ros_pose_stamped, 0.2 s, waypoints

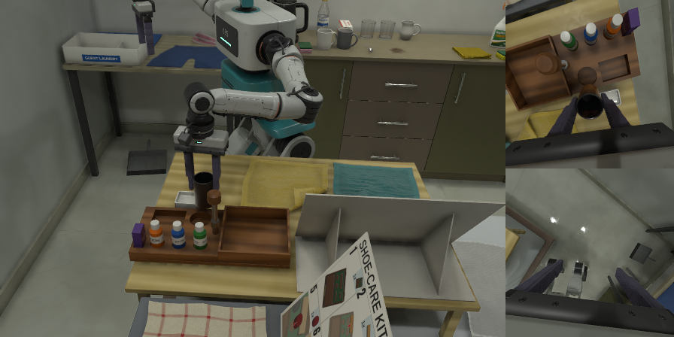R 390 -204 257, 0 0 -100, 0 -100 0, 128. L 429 533 110, -1 -2 -100, 81 -58 0, 56. Base. Camera 718 1435 809, -36 -75 -56, -91 42 2
right_pose: {position: {x: 0.3902, y: -0.2039, z: 0.2572}, orientation: {x: -1.000, y: 0.000, z: 0.000, w: 0.001}}
right_gripper: {position: 0.1280}
left_pose: {position: {x: 0.4293, y: 0.5328, z: 0.1102}, orientation: {x: 0.889, y: 0.457, z: -0.009, w: 0.005}}
left_gripper: {position: 0.0556}
base: {forward: 0.0000, left: 0.0000, turn_left: 0.000}

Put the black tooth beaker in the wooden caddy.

left_pose: {position: {x: 0.4512, y: 0.5647, z: 0.1096}, orientation: {x: 0.883, y: 0.470, z: -0.001, w: 0.000}}
left_gripper: {position: 0.0513}
base: {forward: -0.0001, left: 0.0000, turn_left: 0.000}
